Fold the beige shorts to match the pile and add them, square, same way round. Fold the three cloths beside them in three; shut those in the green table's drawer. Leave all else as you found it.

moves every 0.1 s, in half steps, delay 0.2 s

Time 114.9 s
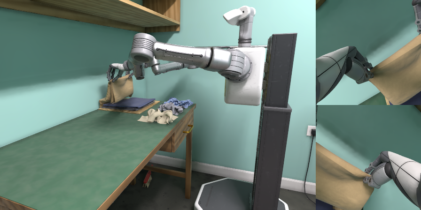C514 R441543640448584519421445528003t516537634i526556636m502557636r488553632e567520664 L423543588450584522577555466003t516463634i526443637m505444637r489448632e484496482

R534524489t506545476 L532526490t506456477
R532524490t506545476 L532524487t506456477
R532524490t506545476e516512508 L532524487t506456477e499510498
R534522489t506545476 L534522489t506456477
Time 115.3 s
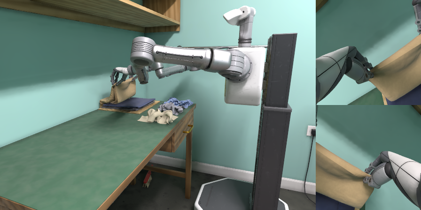C514 R448548638448583519422444528003t516537634i526556636m502557636r488553632e571524667 L429548587449583523576556467003t516462634i526443637m505444637r489448632e484500480

R529518489t506545476 L529518489t506456477
R526514492t506545476 L525514490t506456477
R520510493t506545476 L520510493t506456477
R514504495t506545476 L514506495t506456477
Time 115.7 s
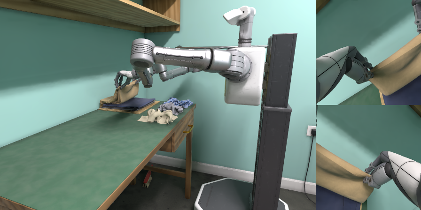C514 R454553636447583519422444528003t516537634i526556636m502557636r488553632e575527669 L436553584449583523576556467003t516462634i526443637m505444637r489448632e484502478

Rt506545476 L508502497t506456477
Rt506545476 Lt506456477
R502498499t506545476 Lt506456477
Rt506545476 Lt506456477
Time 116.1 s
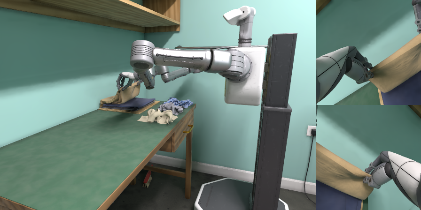C514 R456555635448583519422444528003t516537634i526556636m502557636r488553632e576528670 L438555584449583523576556467003t516462634i526443637m505444637r489448632e483503478

Rt506545476 Lt506456477
Rt506545476 Lt506456477
R503498500t506545476 L503494500t506456477
Rt506545476 Lt506456477
Rt506545476 Lt506456477
Rt506545476 Lt506456477
Rt506545476 Lt506456477
